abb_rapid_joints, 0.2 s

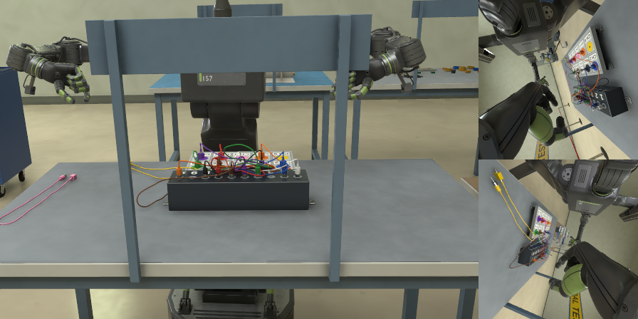R joints 90 92 -87 92 -24 84 27, 395 -367 272, 65 57 -51, -65 76 1, 13, tips 15 27 124, 15 66 125, 6 43 74, -10 40 66, -22 39 59. L joints 37 94 -37 94 159 -80 -157, 396 369 272, 67 -56 -49, 64 77 1, 13, tips 18 -27 106, 17 -67 108, 6 -43 74, -10 -40 66, -22 -39 59. Torso joints 453. Base. Camera 1733 217 530, -95 -9 -31, -9 100 -2
T_ROB_R: MoveAbsJ [90.3,91.8,-86.8,92.1,-23.8,83.8,26.6], vmax, fine, tool0;
T_ROB_R: g_MoveTo 12.8;
T_ROB_R: Set_thumb [15.1,27.1,124.4];
T_ROB_R: Set_index [15.3,66.4,125.1];
T_ROB_R: Set_middle [6.5,43.5,74.4];
T_ROB_R: Set_ring [-9.6,39.9,66.5];
T_ROB_R: Set_little [-21.7,39.1,59.2];
T_ROB_L: MoveAbsJ [37.2,94.3,-36.7,94.0,159.4,-80.4,-156.7], vmax, fine, tool0;
T_ROB_L: g_MoveTo 12.8;
T_ROB_L: Set_thumb [17.5,-27.3,106.1];
T_ROB_L: Set_index [17.3,-66.9,107.6];
T_ROB_L: Set_middle [6.4,-43.4,73.8];
T_ROB_L: Set_ring [-9.9,-40.3,66.0];
T_ROB_L: Set_little [-21.6,-38.5,59.1];
Set_torso [453.5];
Set_base [0.0,0.0,0.0];

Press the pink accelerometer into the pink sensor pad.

T_ROB_R: MoveAbsJ [90.4,91.7,-86.6,92.8,-24.0,83.2,27.2], vmax, fine, tool0;
T_ROB_R: Set_thumb [15.1,27.4,124.3];
T_ROB_R: Set_index [15.1,66.1,125.1];
T_ROB_R: Set_middle [6.3,43.7,73.9];
T_ROB_R: Set_ring [-9.5,39.9,66.5];
T_ROB_R: Set_little [-21.5,39.1,59.3];
T_ROB_L: MoveAbsJ [37.1,94.1,-36.9,93.1,159.6,-81.0,-157.2], vmax, fine, tool0;
T_ROB_L: Set_thumb [17.5,-27.4,106.1];
T_ROB_L: Set_index [17.3,-67.4,107.8];
T_ROB_L: Set_middle [6.4,-43.5,73.2];
T_ROB_L: Set_ring [-10.0,-40.4,66.2];
T_ROB_L: Set_little [-21.1,-38.6,59.3];
Set_base [1.9,-50.4,5.8];
